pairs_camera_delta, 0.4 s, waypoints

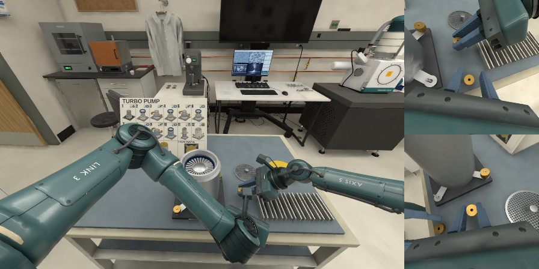R 148 206 569, -68 47 56, 27 -55 79, 22. L 147 260 494, 35 23 91, 86 30 -41, 38. Base. Head 11 34. Camera 549, 0 -82 -57

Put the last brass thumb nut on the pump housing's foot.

R: position x=+0 y=+0 z=+0 rotation rx=+0.1 ry=+0.0 rz=+0.0 grip=-22 | L: position x=-2 y=+19 z=+10 rotation rx=+0.1 ry=+0.1 rz=-0.1 | base forward=+0 left=+0 turn_left=+0.0
